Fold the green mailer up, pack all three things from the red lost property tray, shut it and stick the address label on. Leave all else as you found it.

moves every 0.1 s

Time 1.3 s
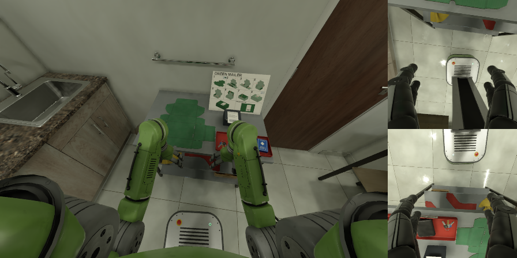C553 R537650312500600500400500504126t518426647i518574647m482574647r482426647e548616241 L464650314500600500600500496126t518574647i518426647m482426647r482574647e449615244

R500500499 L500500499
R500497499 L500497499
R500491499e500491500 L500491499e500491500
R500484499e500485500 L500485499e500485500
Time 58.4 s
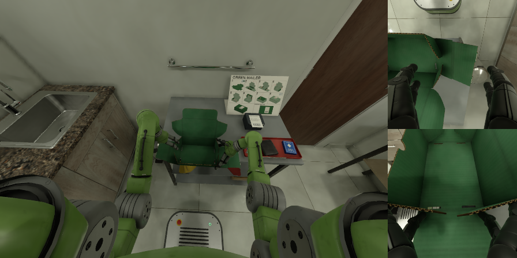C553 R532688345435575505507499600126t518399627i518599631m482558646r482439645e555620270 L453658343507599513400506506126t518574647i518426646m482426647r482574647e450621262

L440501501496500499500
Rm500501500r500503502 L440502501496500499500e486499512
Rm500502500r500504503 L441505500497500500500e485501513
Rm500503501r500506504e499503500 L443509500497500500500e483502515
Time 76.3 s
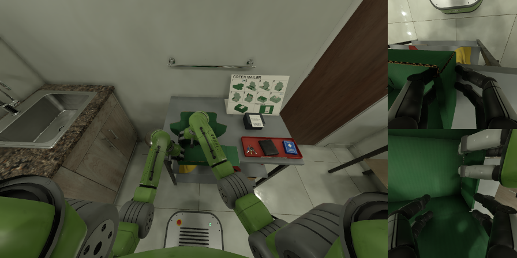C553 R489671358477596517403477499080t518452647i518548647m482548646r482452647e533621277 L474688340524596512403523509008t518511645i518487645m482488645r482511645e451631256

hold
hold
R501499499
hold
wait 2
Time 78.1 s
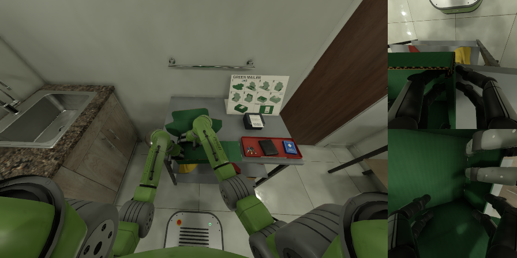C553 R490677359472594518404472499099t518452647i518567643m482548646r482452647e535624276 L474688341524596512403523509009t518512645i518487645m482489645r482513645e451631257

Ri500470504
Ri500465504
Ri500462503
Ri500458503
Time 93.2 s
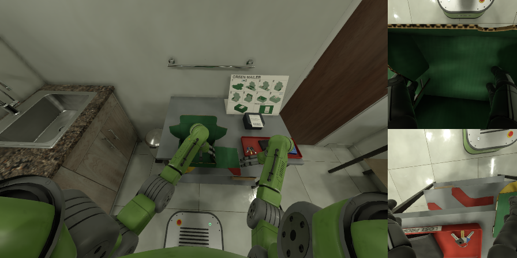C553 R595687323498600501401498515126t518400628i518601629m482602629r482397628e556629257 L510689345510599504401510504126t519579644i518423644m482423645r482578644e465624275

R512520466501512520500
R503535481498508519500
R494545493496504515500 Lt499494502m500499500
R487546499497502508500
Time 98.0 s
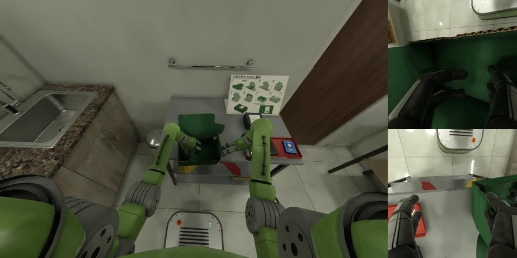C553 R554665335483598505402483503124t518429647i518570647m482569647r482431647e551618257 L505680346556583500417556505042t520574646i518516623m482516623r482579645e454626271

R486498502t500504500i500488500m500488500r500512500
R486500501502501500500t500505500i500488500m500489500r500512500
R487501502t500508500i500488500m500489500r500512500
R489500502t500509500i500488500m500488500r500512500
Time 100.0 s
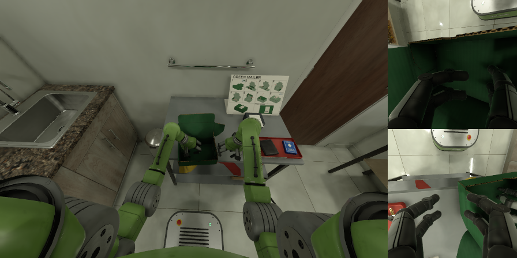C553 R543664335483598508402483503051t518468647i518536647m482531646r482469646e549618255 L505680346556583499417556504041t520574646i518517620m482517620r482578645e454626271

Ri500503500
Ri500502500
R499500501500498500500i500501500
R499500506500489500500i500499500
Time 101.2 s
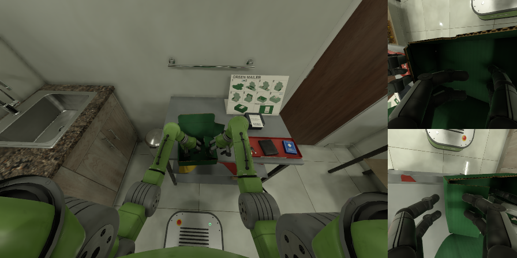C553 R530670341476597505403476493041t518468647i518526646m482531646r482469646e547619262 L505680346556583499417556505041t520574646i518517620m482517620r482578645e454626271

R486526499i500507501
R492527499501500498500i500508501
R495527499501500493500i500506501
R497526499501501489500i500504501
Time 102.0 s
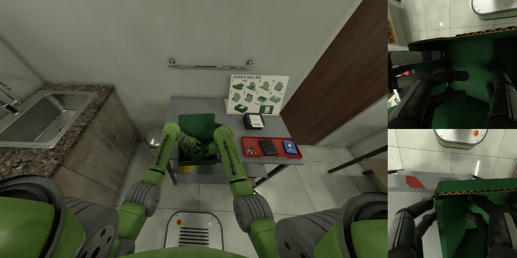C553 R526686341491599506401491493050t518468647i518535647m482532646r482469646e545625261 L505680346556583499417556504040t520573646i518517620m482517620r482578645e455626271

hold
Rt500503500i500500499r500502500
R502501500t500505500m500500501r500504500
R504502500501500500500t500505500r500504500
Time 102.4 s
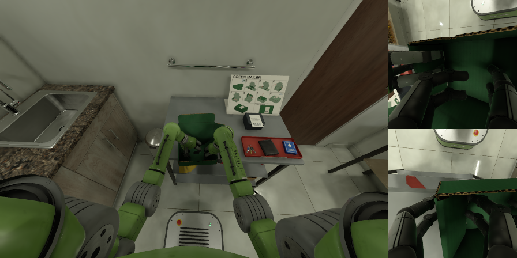C553 R527686341491599506401491494048t518471647i518535646m482533647r482471646e545625261 L505680346556583499417556504040t520573646i518517620m482517620r482578645e455626271

R506502500501500501500t500499500r500504500
R508502499i500500501m500499499r500504500
R509502500r500504500
R509502500501500501500m500498499r500504500
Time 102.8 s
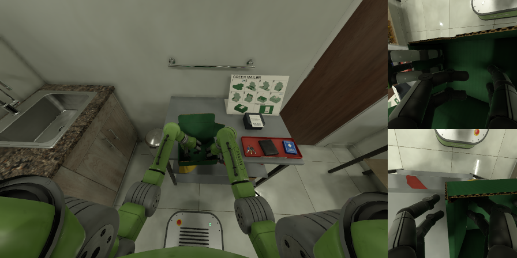C553 R530687341490599507401490493052t518470647i518537647m482535647r482476646e546626260 L505680346556583499417556504040t520573646i518517620m482517620r482578645e455626271

R507501500502500503500i500499500m500499500r500504501
R505500500502500505500m500499500r500504501
R503500499502499506500i500499499m500499500r500505500
R502500500502499506500m500499500r500506500
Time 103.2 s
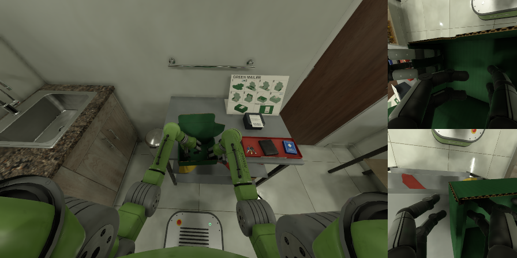C553 R531687341483598510402483492053t518469647i518538647m482537647r482481647e547627258 L505680346556583499417556504040t520573646i518517620m482517620r482578645e455626271

R502500500502499507500i500500499m500499500r500506500
R502500499502499507500r500506500
R501500499m500499500r500506500e501508495 Le498507499
Ri500499500m500499499r500506499e500506497
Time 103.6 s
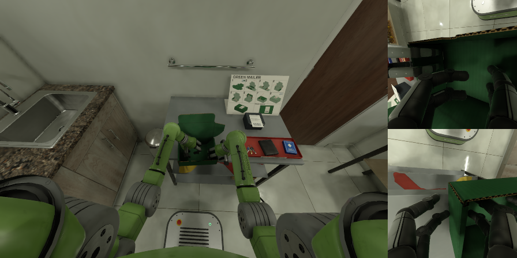C553 R531687341475596512403476491054t518469647i518540646m482537647r482488647e548628256 L505680346556583500417556505040t520573646i518517620m482517620r482578645e455627271

Ri500500501r500506500
Rt500501499i500499500r500501499
Rt500513497i500482498m500482497r500516493
Rt500525492i500463490m500464490r500531481
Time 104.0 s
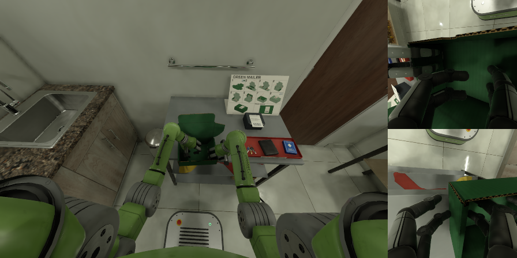C553 R532687341476596512403477491039t518478645i518533646m482531646r482491646e548628256 L505680346556583499417556504040t520573646i518517620m482517620r482578645e455627271

Rt500531486i500453481m500453480r500541469
Rt500520489i500463483m500463482r500539470
R500499500501500500500t500509495i500467485m500466484r500540470
Rt500513496i500473487m500473488r500544469
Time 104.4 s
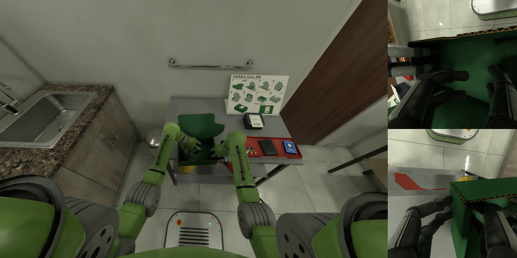C553 R532688340476596512403477492003t518495638i518514641m482515641r482495644e548629256 L505680345555583499417555504041t520574646i518517620m482517620r482579645e454627270

R499497500500499502500t500513495r500545468
R499497500500498505500t500513494i500472485m500472486
R498498500500498507500t500513493i500470483m500470484
R497498500500498508500i500469482m500469483
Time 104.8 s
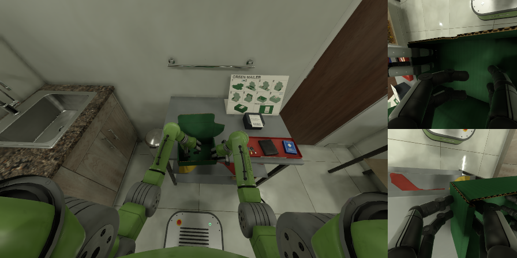C553 R532687340471595512405471492003t518496640i518516643m482516644r482496646e548629256 L505680345555583499417555504041t520574646i518517620m482517620r482579644e454627270

R497497500500498507500
Ri500469481r500544465
Rt500512493
hold
Ri500468480
hold
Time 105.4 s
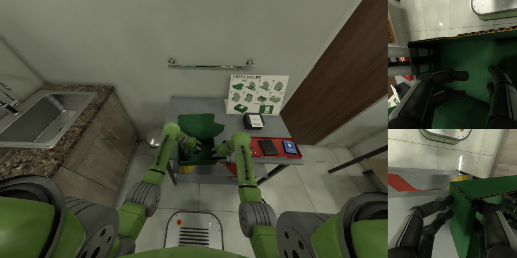C553 R532687340467594512406468491003t518497640i518516643m482516644r482496646e548629256 L505680345555583499417555504041t520574646i518517620m482517620r482579644e454627270

Rt500511494
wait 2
Rt500509495i500471483m500472485r500542468
Rt500503499i500479489m500481491r500535477
Rt500498502i500487494m500489496r500528484
Rt500495503i500491496m500494498r500524488
Rt500493503i500495497m500498499r500521490
Rt500494502i500497498m500501500r500519491
Ri500502500m500498499r500516493
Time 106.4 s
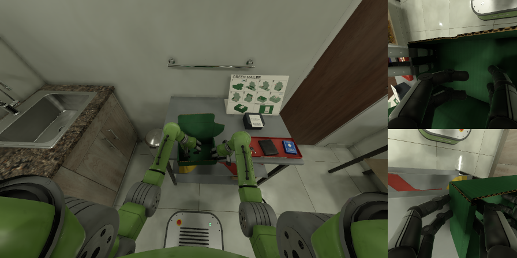C553 R532687341467594512406467491012t518489644i518517644m482518645r482495647e548629257 L505680346555583499417555504041t520574646i518517620m482517620r482579644e454627271

Rt500498501i500502501m500499499r500515494
Rt500498501i500503501m500500499r500514494
Ri500503501m500501500r500513495
Rt500498500 L500508497498499498500t499498500i500465523m500465523r500492502
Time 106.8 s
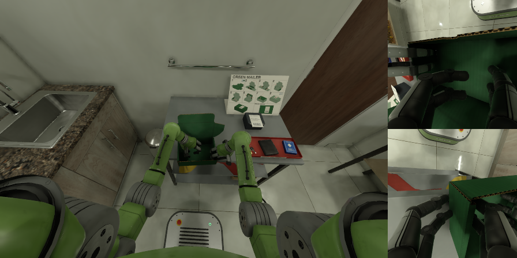C553 R532687341466593511406467491017t518487645i518520645m482519645r482494648e548628257 L505680346555583499417555504041t520574646i518517620m482517620r482579644e454627271

Ri500502500m500501500r500513494 L499505499500496503500t499492500i500435527m500435527r500486502
Ri500502500 L498501501502493508500t499491500
Rr500511495 L496497504504492510500t500494500
Rr500507497 L495489507505493513500r500492501
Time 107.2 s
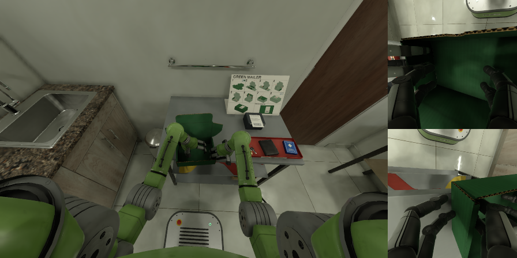C553 R531687340466593511406467490022t518485645i518523645m482523645r482500646e549628256 L504680346545589505411545499093t519565647i518456647m482456647r482566646e456627268

L498480510506495515500t500497500r500488501
L501471514507497516500t500491500r500488500
Rt500499500 L502469516507498517500t500487500r500489500
L511476517505499514500t500490500r500497500
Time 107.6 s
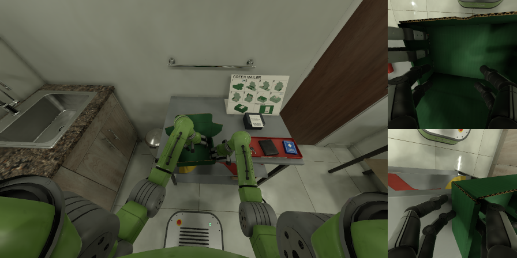C553 R531687340466593511406467490023t518485645i518524645m482524645r482500646e549628256 L502671352524596516403525497088t519557647i518452647m482452647r482552647e460623271

L533494518503500504500t500494500r500496500
L543507516501501496500t500496500
L529508508t500498500r500501500
Lt500490500i500516499m500516499r500485499
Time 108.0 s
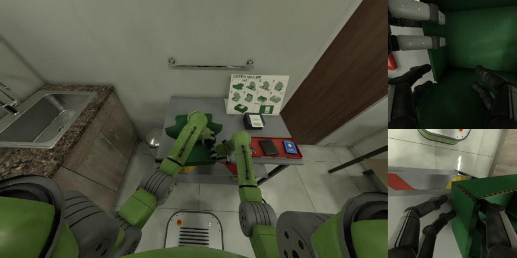C553 R531687340466593511406467490023t518484645i518524645m482524645r482500646e548628256 L515671358522596517403523498082t519550647i518452647m482452647r482550647e466620279

L500500498501500499500t500499500i500500499m500499500r500499500
Lt499500500i500497500m500496500r500501500
L499500498t500503500i500492500m500492500
R500500500
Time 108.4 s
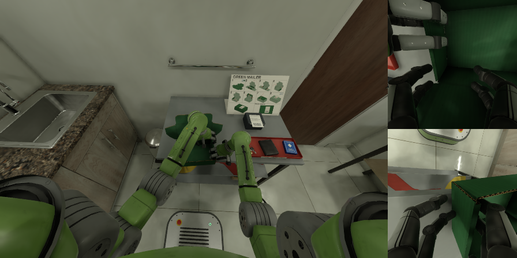C553 R531687340466593511406467490023t518484645i518524645m482524645r482500646e549628256 L515671358523596518403523498078t518548647i518453647m482453647r482547647e467620279

hold
hold
hold
hold
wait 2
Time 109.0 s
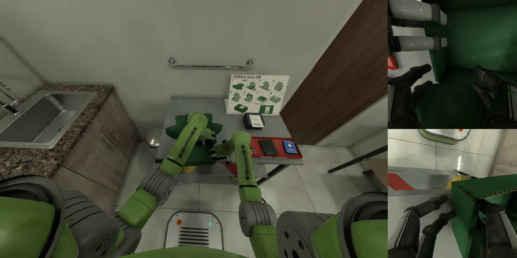C553 R531687340466593511406467490023t518484645i518524645m482524645r482500646e549628256 L515671358523596518403523498080t519548647i518452646m482452646r482548647e466620278

hold
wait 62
L497502499500499500500
L494506499500498500500
L493508499500498500500
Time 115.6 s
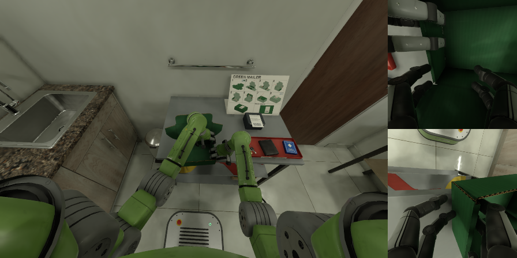C553 R531687340466593511406467490023t518484645i518524645m482524645r482500646e549628256 L514673358522596518403523497080t519548647i518452646m482452646r482548647e466621278

L493507499
L493508499501499500500
L492511499
L491515498i500504501
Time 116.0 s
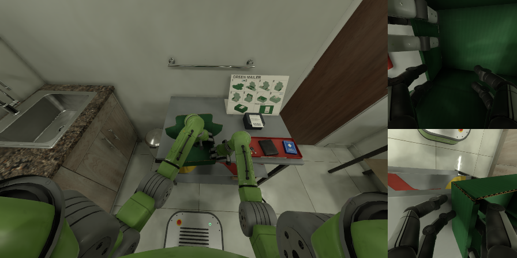C553 R531687341466593511406467490023t518484645i518524645m482524646r482500646e549628257 L512675359524595519403525496087t519548647i518445645m482452646r482548647e464622277

L490517498i500507502
L492518498i500512503
L493517498i500517503
L494517498i500523504
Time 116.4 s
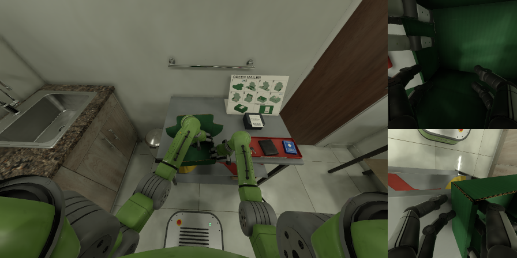C553 R531687341466593511406467490023t518484645i518523645m482523646r482500646e549629257 L510677359527594519404528497096t519548647i518436644m482452646r482548647e463624277

L495518498499499505500i500527504
L496517497i500531504
Li500535503
Li500538502r500500499
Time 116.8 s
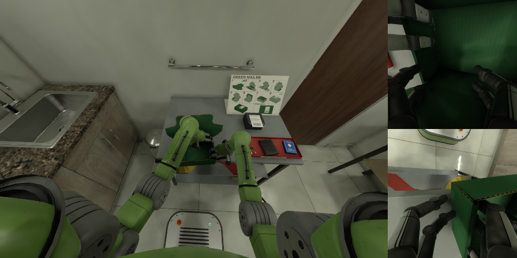C553 R531687341466593511406467490023t518484645i518523645m482523646r482500646e549629257 L510677359529594519405530496096t519548647i518435644m482452646r482548647e462624277

Li500541502
L496516498i500544501
Li500546500
Li500548499
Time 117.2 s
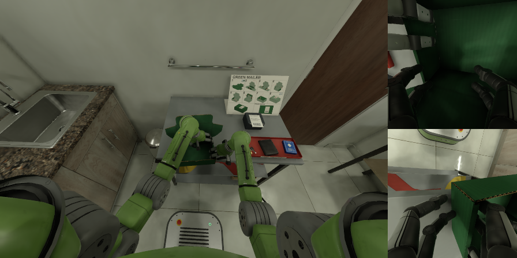C553 R531687341466593511406467490023t518484645i518524645m482524646r482500646e549629258 L510677359529594519405530496094t519548647i518438644m482452646r482548646e462624277

Li500550498
Li500551498r500500501
Li500551497
Li500551496
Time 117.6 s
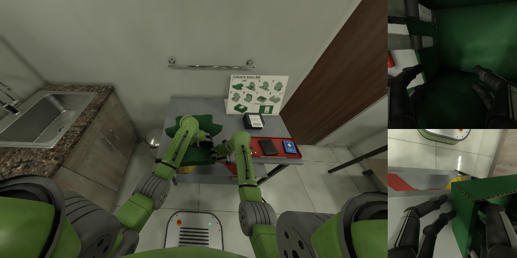C553 R531687341466593511406467490023t518484645i518524645m482524646r482500646e549629258 L510676359530594519405531496092t519548647i518440645m482452646r482549647e462624277

L495516498i500551495
L497513498i500551495
L499510498i500551494
L500507499
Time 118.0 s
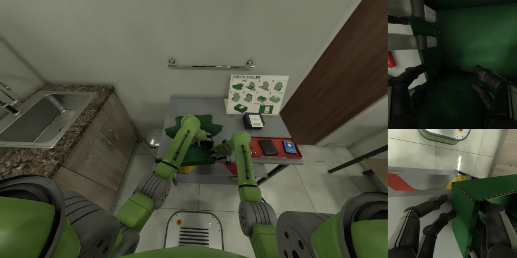C553 R531687341466593511406467490024t518484645i518524645m482525646r482501645e548628257 L510677359527595518404528496069t519548647i518463646m482452646r482548647e462623277

Rt500500501 L500504499
Ri500499500r500504498 L506488501i500491503
L504483498i500469506
L499481496i500468505
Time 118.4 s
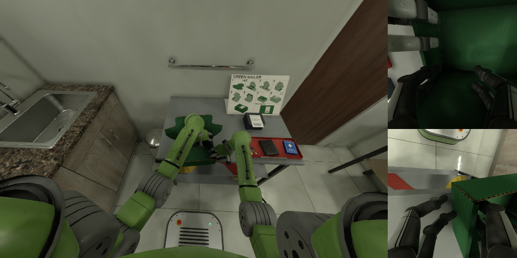C553 R531687340466593511406467490024t518484646i518524645m482525646r482501645e549628256 L512673358523596519403524495066t519548647i518466646m482452646r482548647e465622277

Rm500496499 L496483496i500480501
hold
L498498499
hold
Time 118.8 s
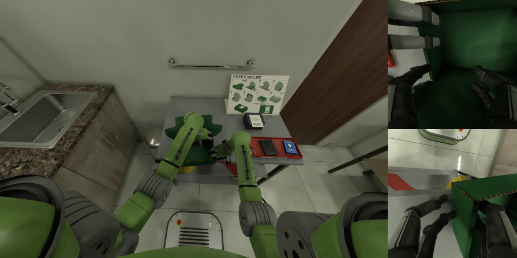C553 R531687340466593511406467490024t518484646i518524645m482525646r482501645e549628256 L511670357522596519403524495080t519548647i518453647m482452646r482548647e464621276

hold
hold
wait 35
Rt500502499i500497499m500494498r500506497
Rt500505498i500492498m500488497r500511494
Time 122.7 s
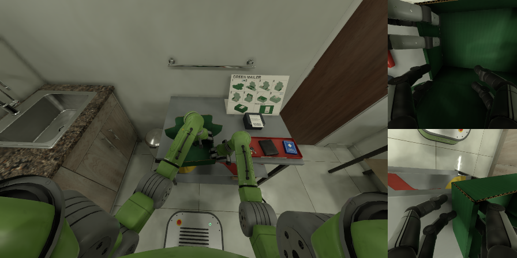C553 R531687340466593511406467490023t518485645i518524645m482524646r482501645e549628256 L511670357522596519403524495080t519548647i518452647m482452646r482548647e464621276

Rt500507497i500489497m500486496r500513492
hold
Rm500487496
hold
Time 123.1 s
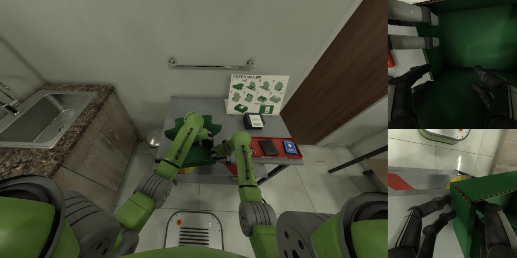C553 R531687340466593511406467490012t518491642i518520645m482522645r482501645e549628256 L511670357522596519403524495080t519548647i518452647m482452646r482548646e464621276

hold
Lr500500499
hold
hold
Rr500514493
hold
R499499498
hold
Rr500514492 Lr500500501
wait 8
Lr500499500
hold
hold
hold
Lr500500499
hold
hold
hold
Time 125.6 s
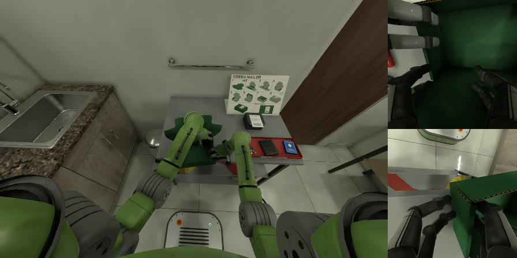C553 R531687340466593511406467490012t518491642i518520645m482522645r482501645e549628256 L511670357522596519403524495080t519548647i518452647m482452646r482548647e464621276

hold
hold
Lr500500501
hold
hold
Lr500499500
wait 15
L501502499500499500500r500501500
L502506499501498500500r500501500
L503508498501497500500
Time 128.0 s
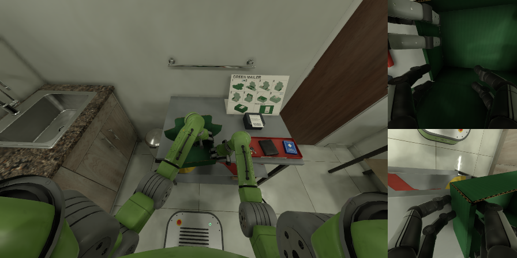C553 R531687340466593511406467490012t518491642i518520645m482522645r482501645e549628256 L511672357522596520403524493080t519548647i518452647m482452646r482548647e464621276

L502509498500497500500
L499509498r500499500
L495511498
L492513498
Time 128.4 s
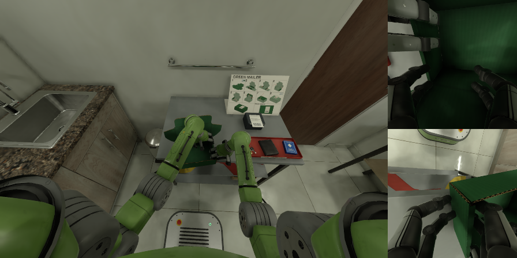C553 R531687340466593511406467490011t518491642i518519644m482522645r482501645e549628256 L511675357523595520404525491083t519548647i518449646m482452646r482547647e464622276

L491516498
L492517498r500501500
L493517497i500508502
L494518497i500512503r500504500
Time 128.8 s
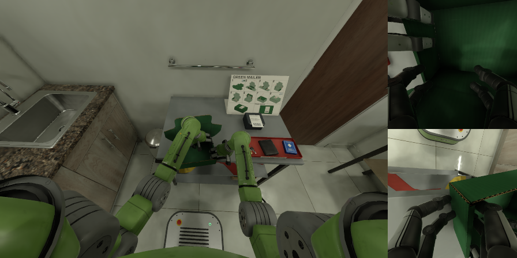C553 R531687341466593511406467490011t518491642i518519644m482522645r482500645e549629257 L509676358526595520404528491091t519548647i518441644m482452646r482545646e463624275

L495518497i500515503
L496518497500500505500i500519504r500505500
Li500522504r500506500
L497516498i500525504r500506500
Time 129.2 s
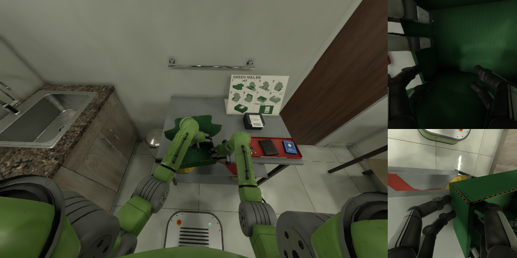C553 R531687341466593512406467491011t518491642i518519644m482522646r482500645e549629257 L509677358528594521405530491093t519548647i518439644m482452646r482546646e462625275

R500499499 Li500528504r500507500
Li500530503
Li500532503r500507500
Li500534502
Li500536502
Li500538501
Li500539500
Li500541500
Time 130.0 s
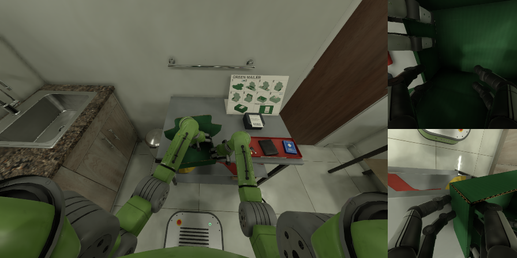C553 R531687341466593512406467491011t518491642i518519645m482522646r482501645e549629257 L509677358529594521405531492089t519548647i518442646m482452646r482550647e462624275

L497515498i500542499r500503500
L499511498i500543498r500502500
L501508498i500544497r500501500
L506497501i500509499r500499500
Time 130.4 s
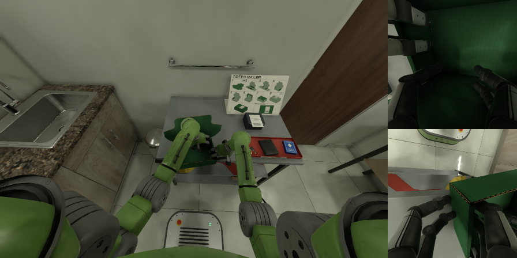C553 R531687340466593511406467490011t518491642i518519644m482522646r482501645e549628256 L509679357524595519404527491053t519548647i518479645m482452646r482552647e462624274

L507486500i500478502r500498500
L506484498i500472502r500497500
L503483498i500480500r500497500
L497482497r500497499
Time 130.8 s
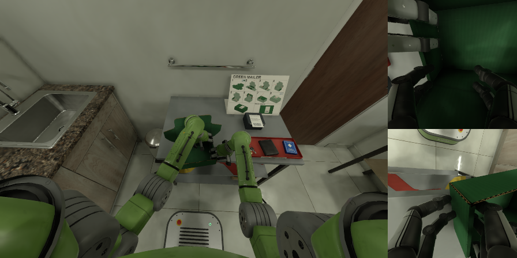C553 R531687340466593511406467490011t518491642i518519644m482522646r482501645e549628256 L511674357522595520403524491076t519548647i518456647m482452646r482550647e464622275

L495485498r500497500
L496492498i500498500r500498500
hold
hold
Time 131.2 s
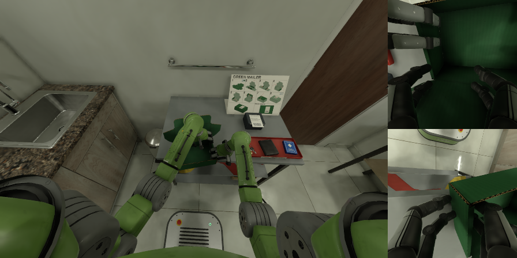C553 R531687340466593511406467490011t518491642i518518644m482522646r482501645e549628256 L510670356522595520403524491079t519548647i518452647m482452646r482547646e464621275

hold
hold
Lr500501500
hold
hold
hold
Lr500501500
hold
hold
hold
Lr500501500
hold
Lr500502500
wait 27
Rt500503499i500490497m500483494r500518490 L486487488499498505500
Rt500512494i500477489m500470486r500530479 L471475476499496509500
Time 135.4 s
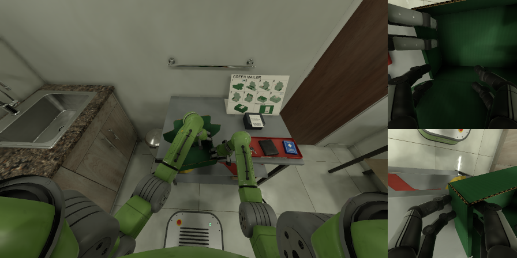C553 R531687340466593511406467490007t518493642i518516644m482522646r482501645e548628255 L507667353517596520403520489079t519548647i518452647m482452646r482549647e463621273

Rt500518489i500468482m500461478r500537469 L462471469498494512500r500500501
Rm500460477r500538468 L458477469498494512500r500499500
Rt500515491i500471484m500462478 L454483471498496508500
L451489473
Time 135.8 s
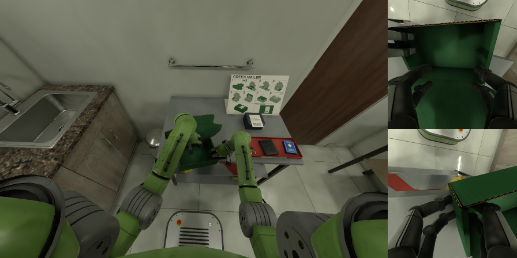C553 R531687340466593511406467490003t518495641i518514643m482521645r482501645e549628256 L489658342504598519402508483079t519548647i518452647m482452646r482548647e458618263

Ri500472484 L448494475497500501500
L451496477
Rm500462479r500538467 L467497485
L487499493
